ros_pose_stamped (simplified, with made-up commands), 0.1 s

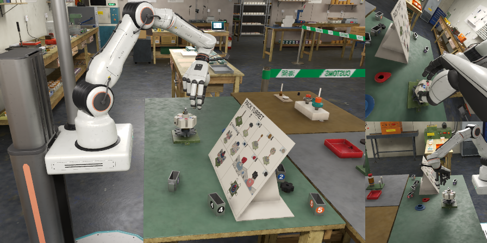R 497 246 1042, -2 0 -100, -44 -90 1, 53, tips 22 30 177, 34 104 178, 9 104 178, -14 58 87, -31 55 79. Base. Camera 269 -1055 1489, 11 92 -38, 99 -11 1
pose: {position: {x: 0.4971, y: 0.2460, z: 1.0423}, orientation: {x: 0.974, y: -0.225, z: -0.010, w: 0.004}}
gripper: {position: 0.0527}
thumb: {thumb_x: 0.0219, thumb_y: 0.0298, thumb_z: 0.1771}
index: {index_x: 0.0339, index_y: 0.1038, index_z: 0.1781}
middle: {middle_x: 0.0086, middle_y: 0.1037, middle_z: 0.1785}
ring: {ring_x: -0.0143, ring_y: 0.0578, ring_z: 0.0870}
little: {little_x: -0.0306, little_y: 0.0552, little_z: 0.0795}
base: {forward: 0.0000, left: 0.0000, turn_left: 0.000}

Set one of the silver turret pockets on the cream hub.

pose: {position: {x: 0.5494, y: 0.2406, z: 1.0341}, orientation: {x: 0.994, y: -0.109, z: -0.006, w: 0.005}}
gripper: {position: 0.0532}
thumb: {thumb_x: 0.0209, thumb_y: 0.0291, thumb_z: 0.1771}
index: {index_x: 0.0338, index_y: 0.1040, index_z: 0.1781}
middle: {middle_x: 0.0086, middle_y: 0.1038, middle_z: 0.1785}
ring: {ring_x: -0.0143, ring_y: 0.0578, ring_z: 0.0892}
little: {little_x: -0.0306, little_y: 0.0562, little_z: 0.0835}
